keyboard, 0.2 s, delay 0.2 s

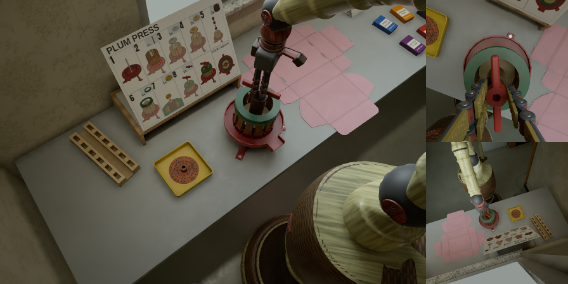R 163 794 605, 0 100 -1, 46 1 89, 30. Base. Camera 1831, 2 88 47, 100 -2 0

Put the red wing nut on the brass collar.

> f1 z41
